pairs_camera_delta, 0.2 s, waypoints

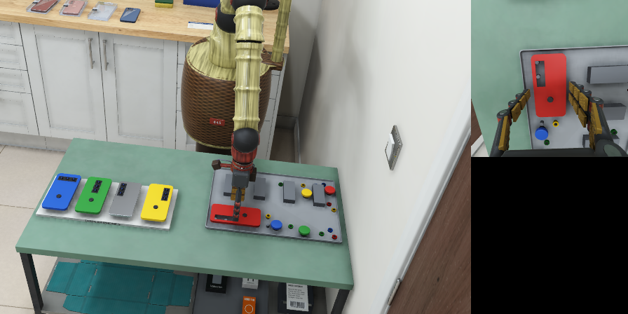R 4 163 1677, -9 78 62, 7 -62 79, 86. Base. Camera 1220, 9 -78 -62

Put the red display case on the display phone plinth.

position x=+0 y=+0 z=+0 rotation rx=-0.1 ry=+0.1 rz=+0.0 grip=+5 | base forward=+0 left=+0 turn_left=+0.0
